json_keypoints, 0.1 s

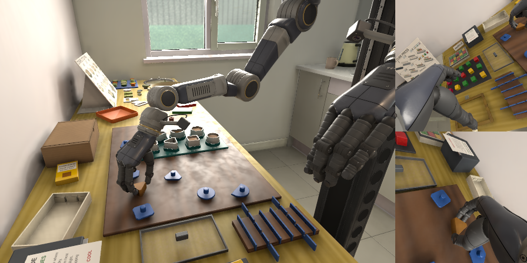R 681 -59 895, 0 0 -100, 89 46 0, 32, tips 15 22 125, 24 69 126, 7 69 126, -10 41 66, -22 40 59. L 432 287 1098, 0 0 -100, -100 0 0, 96, tips 15 12 123, 21 -106 124, 4 -106 125, -13 -107 122, -28 -104 102. Base. Camera 745 477 1278, -36 -84 -41, -92 40 -1
{"right": {"points": [681.2, -58.7, 1014.6, 657.9, -70.6, 894.5, 704.5, -46.8, 894.6], "thumb": [14.9, 21.5, 124.5], "index": [23.9, 69.0, 125.7], "middle": [6.6, 68.8, 126.0], "ring": [-10.0, 40.6, 65.6], "little": [-21.7, 39.6, 59.2]}, "left": {"points": [431.8, 286.8, 1218.5, 373.6, 286.6, 1098.6, 489.6, 286.6, 1098.4], "thumb": [15.0, 12.0, 123.1], "index": [21.1, -105.7, 124.2], "middle": [4.0, -106.2, 125.3], "ring": [-12.6, -106.9, 121.5], "little": [-28.2, -104.4, 102.2]}, "base": [0.0, 0.0, 0.000]}

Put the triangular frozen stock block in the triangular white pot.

{"right": {"points": [675.4, -66.5, 1038.6, 659.6, -75.0, 918.6, 691.1, -58.2, 918.6], "thumb": [15.9, 35.5, 121.5], "index": [22.9, 63.0, 124.7], "middle": [5.6, 65.8, 124.0], "ring": [-10.0, 40.6, 62.6], "little": [-20.7, 39.6, 57.1]}, "left": {"points": [431.9, 286.6, 1218.5, 373.6, 286.3, 1098.7, 489.6, 286.4, 1098.4]}}
